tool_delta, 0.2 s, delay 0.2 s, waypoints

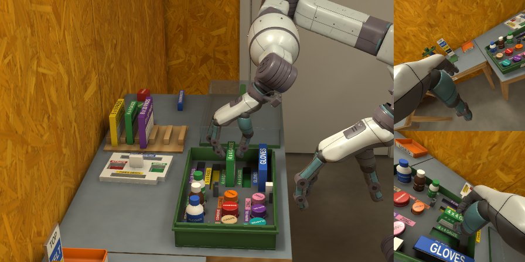R 74 803 1514, -1 100 0, -100 -1 9, 26, tips 21 34 153, 30 81 154, 5 82 154. L 256 641 1019, 0 100 0, 100 0 5, 119, tips 21 14 152, 30 -130 154, 6 -130 154. Base. Camera 913, -1 44 90, 100 2 0

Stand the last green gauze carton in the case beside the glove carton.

R500501496501500499503t500499500i500501500m500501500 L501499500 B500500500
